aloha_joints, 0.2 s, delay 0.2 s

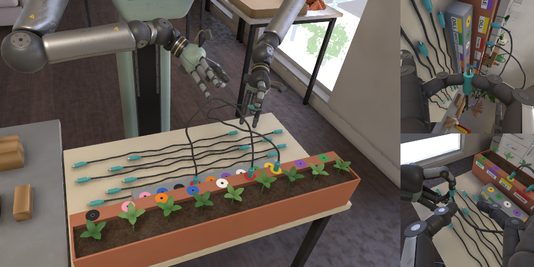R joints 63 32 -93 135 -12 -61 161, 432 117 228, 60 65 -46, 78 -60 17, 27, tips 0 -24 145, 23 103 129, 0 22 147, -23 99 132. L joints 55 80 -114 129 32 -13 -117, 477 221 131, 79 -49 -36, 39 -6 92, 7, tips 0 14 128, 23 -84 143, 0 -10 129, -23 -78 145. Torso joints 747. Base. Camera 1162 -278 711, -70 32 -64, 36 93 7
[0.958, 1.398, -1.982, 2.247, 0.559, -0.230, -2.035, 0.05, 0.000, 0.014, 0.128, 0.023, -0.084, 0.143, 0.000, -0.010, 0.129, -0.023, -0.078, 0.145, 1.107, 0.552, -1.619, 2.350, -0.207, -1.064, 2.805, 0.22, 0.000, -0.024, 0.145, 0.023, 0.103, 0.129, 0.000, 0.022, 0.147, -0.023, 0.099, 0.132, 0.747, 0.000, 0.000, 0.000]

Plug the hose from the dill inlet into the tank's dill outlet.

[0.950, 1.258, -2.053, 2.026, 0.827, 0.163, -2.177, 0.00, 0.000, -0.002, 0.117, 0.023, -0.089, 0.140, 0.000, 0.016, 0.110, -0.023, -0.078, 0.145, 1.039, 0.435, -1.739, 2.186, 0.210, -1.057, 2.602, 0.22, 0.000, -0.024, 0.144, 0.023, 0.103, 0.129, 0.000, 0.022, 0.147, -0.023, 0.103, 0.129, 0.747, 0.000, 0.000, 0.000]
